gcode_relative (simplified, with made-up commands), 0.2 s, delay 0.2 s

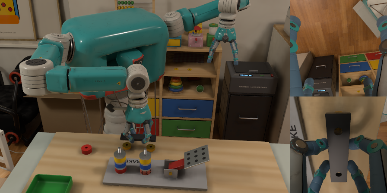R 495 -163 60, 0 0 -100, -14 99 0, 38, tips 0 -26 122, 25 0 122, 0 26 122, -26 0 122. L 353 322 182, 0 0 -100, 0 -100 0, 126, tips 0 73 123, 73 0 123, 0 -73 123, -73 0 123. Camera 1215 -562 684, -75 44 -50, 52 86 -2

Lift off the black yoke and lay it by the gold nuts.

T1 G91 G1 X0.3 Y-0.3 Z-10.5 A0.0 B0.0 C0.0 S23.5
